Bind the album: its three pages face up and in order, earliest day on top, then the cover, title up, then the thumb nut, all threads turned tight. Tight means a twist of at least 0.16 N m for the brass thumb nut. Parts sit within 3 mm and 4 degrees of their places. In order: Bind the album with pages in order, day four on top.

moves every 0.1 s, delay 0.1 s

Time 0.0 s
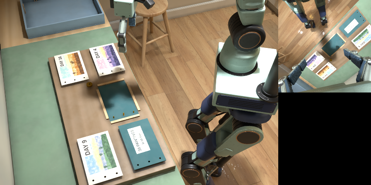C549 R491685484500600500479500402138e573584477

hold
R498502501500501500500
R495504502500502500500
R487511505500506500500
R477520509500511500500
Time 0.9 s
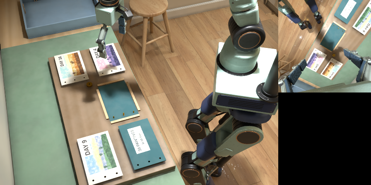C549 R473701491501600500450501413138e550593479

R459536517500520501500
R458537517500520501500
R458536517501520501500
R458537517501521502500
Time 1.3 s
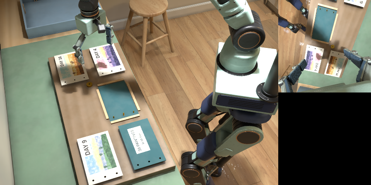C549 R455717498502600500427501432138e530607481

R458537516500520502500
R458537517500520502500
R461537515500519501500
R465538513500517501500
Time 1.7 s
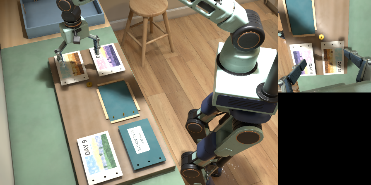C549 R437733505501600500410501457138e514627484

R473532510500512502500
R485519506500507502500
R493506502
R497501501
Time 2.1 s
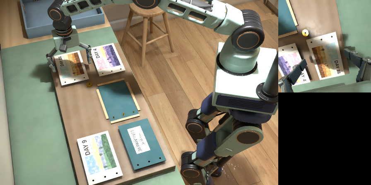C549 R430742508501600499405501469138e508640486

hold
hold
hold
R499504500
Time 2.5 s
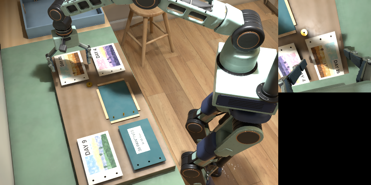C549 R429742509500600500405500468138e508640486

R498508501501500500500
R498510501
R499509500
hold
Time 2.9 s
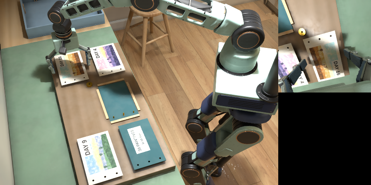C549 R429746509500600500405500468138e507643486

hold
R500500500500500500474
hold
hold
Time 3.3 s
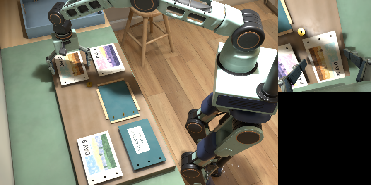C549 R429746509500600500405500468132e507643486

hold
hold
hold
hold
R500500500500500500497
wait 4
R500496500
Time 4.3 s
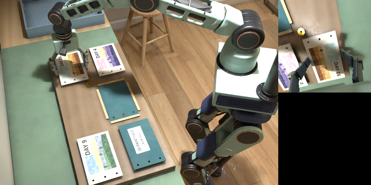C549 R429746509500600500405500468114e507643486

R501491499
R505484495
R512480490
R524485480
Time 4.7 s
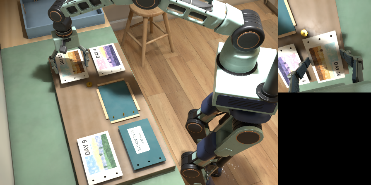C549 R431740507500600500405500468114e509636484

R535493471
R541498464
R542499463
R544500463
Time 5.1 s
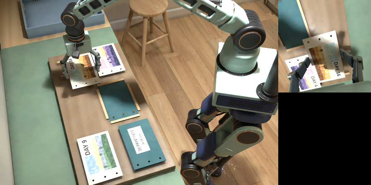C549 R447739492499600500405499468114e519619475

R544500464
R544499463
R544499463
R543500464
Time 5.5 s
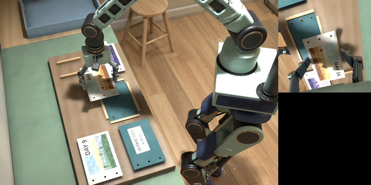C549 R466739476499600500405499469114e530608467

R540502467
R530507475
R519511483
R508511492
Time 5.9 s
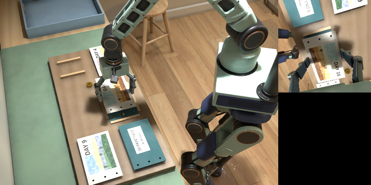C549 R480741465499600500405499469114e536603462

R503509498
hold
hold
hold
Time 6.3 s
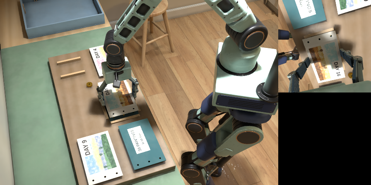C549 R481744464500600500405500469114e534604461

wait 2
R500500499
hold
R500502499
R500503500
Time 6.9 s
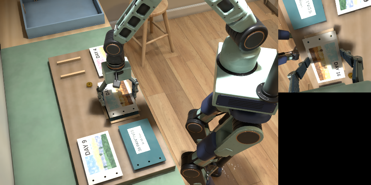C549 R480744464500600500405500469114e534605461

R500505500500500501500
R500506500
R500506500
R500504500
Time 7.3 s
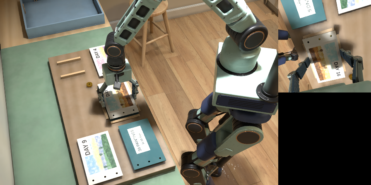C549 R480746464499600500405499469114e533606461

hold
hold
hold
R500500500500500500524
hold
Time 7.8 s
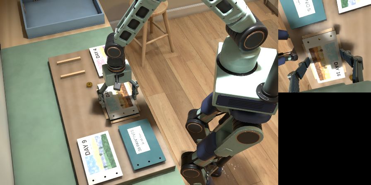C549 R480747464499600500405499469116e533606461

hold
hold
hold
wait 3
R500495499
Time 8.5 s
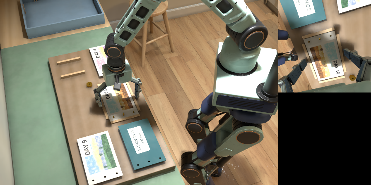C549 R480747464499600500405499469138e533606461

R499490496
R497484485
R494481471
R491486456
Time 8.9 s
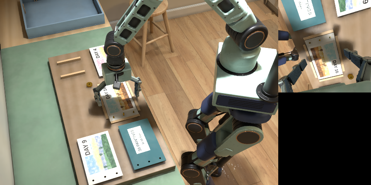C549 R480742460499600500405499469138e537603458

R489494448
R488499443500500499500
R488500441
R488501442
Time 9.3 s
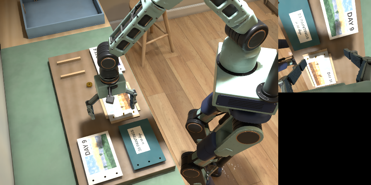C549 R475739437500600500405500469138e536608446

R488500442
R488500441
R489501444
R490504451
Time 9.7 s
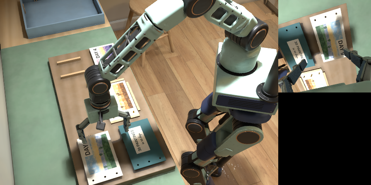C549 R469739411500600501405500469138e534617434

R493507463500500500500
R496508479
R498506492
R499503499
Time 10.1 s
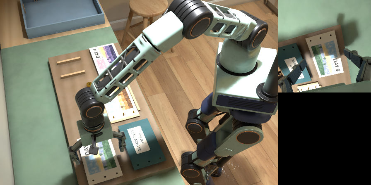C549 R467742398501600501405501469138e533624428

R499501500
hold
hold
hold
R500504500499500500500
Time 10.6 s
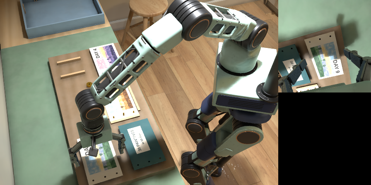C549 R466742397500600501405500469138e533624428

R499508500
R499511500
R499510499
R500506500
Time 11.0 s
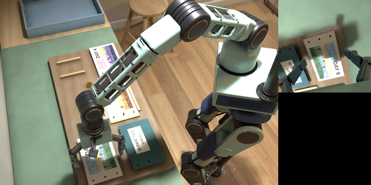C549 R466746397500600500405500469138e531626428

hold
hold
R500500500500500500474
hold
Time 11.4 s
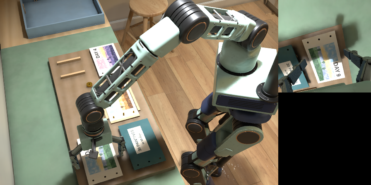C549 R466746397500600500405500469138e531626428

hold
hold
hold
hold
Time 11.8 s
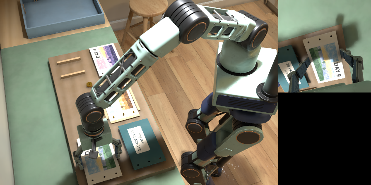C549 R466747397500600500405500469114e531626428

R500500500500500501497
hold
R500500500500500500500
hold
hold
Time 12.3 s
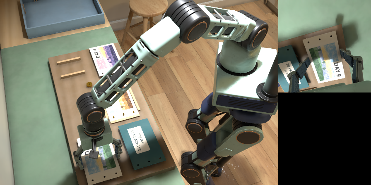C549 R466746397500600500405500469114e531626428

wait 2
R500495500
R501490501
R502484506
R503482515
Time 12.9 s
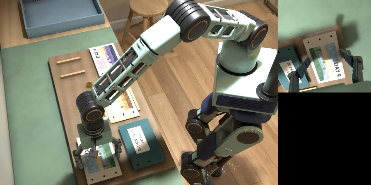C549 R466744398500600500405500469114e533623429

R506486531
R509494545
R511499553
R511500555
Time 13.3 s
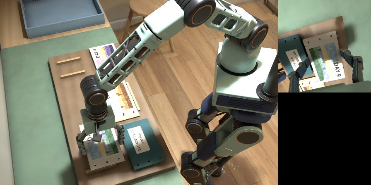C549 R469739413499600500405499469114e535614438

R512499557
R512499557
R511500555500499499500
R511500555
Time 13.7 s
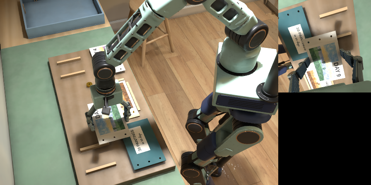C549 R475739437499600499405499468114e536606450

R511500554
R511502551
R508508538
R505513523
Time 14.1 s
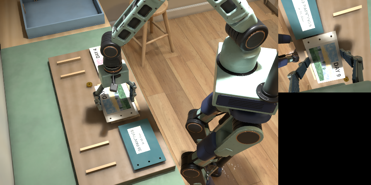C549 R480740460500600499405500468114e536603461

R502513510
R501509503
R500504500
hold
